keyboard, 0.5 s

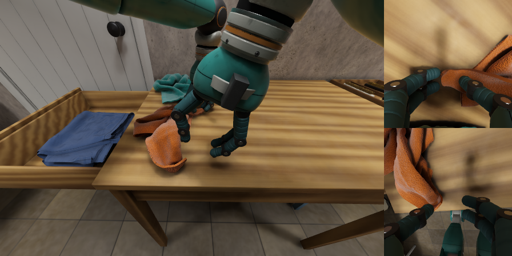R 18 168 165, -27 96 5, 95 27 -17, 41, tips 0 -29 145, 12 28 146, -12 28 147. L 29 228 382, -6 100 -2, -85 -6 -52, 27, tips 0 25 146, 12 -19 147, -12 -19 147. Base. Head 9 40. Camera 1050, 0 64 77, 100 0 0

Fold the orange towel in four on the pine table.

R> x1 L> x8 thumb 0 4 0 index 0 7 0 middle 0 7 0
